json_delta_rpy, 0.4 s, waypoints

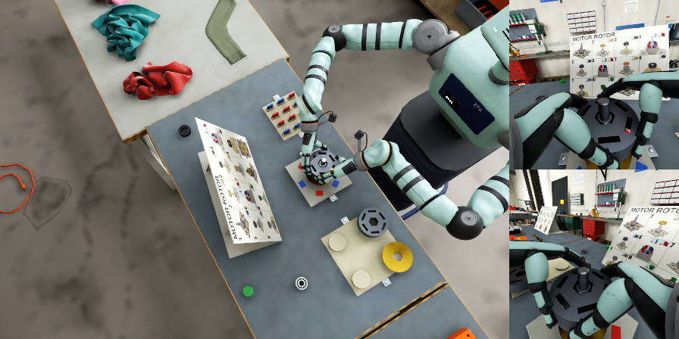R 554 -110 117, -25 62 -74, 93 37 0, 81, tips 10 -9 103, 15 95 100, 1 92 104. L 544 -83 119, 19 -59 -78, -95 -31 0, 81, tips 10 9 103, 16 -95 100, 2 -92 105. Base. Camera 930 186 1279, -14 -31 -94, -86 50 -4

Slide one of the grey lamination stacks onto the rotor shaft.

{"right": {"position": {"x": -1.5, "y": 2.8, "z": -45.4}, "rotation": {"roll": 0.0, "pitch": -0.1, "yaw": 0.0}, "grip": 0.94, "thumb": {"thumb_x": 7.8, "thumb_y": 26.1, "thumb_z": 3.0}, "index": {"index_x": 0.7, "index_y": -17.0, "index_z": 4.8}, "middle": {"middle_x": 1.3, "middle_y": -15.9, "middle_z": 1.8}}, "left": {"position": {"x": 0.3, "y": -2.8, "z": -44.4}, "rotation": {"roll": 0.1, "pitch": -0.1, "yaw": 0.1}, "grip": 0.93, "thumb": {"thumb_x": 6.0, "thumb_y": -23.1, "thumb_z": 2.0}, "index": {"index_x": 1.4, "index_y": 20.8, "index_z": 4.9}, "middle": {"middle_x": 0.9, "middle_y": 16.2, "middle_z": 1.2}}, "base": {"forward": 0.1, "left": -0.1, "turn_left": 0.0}}
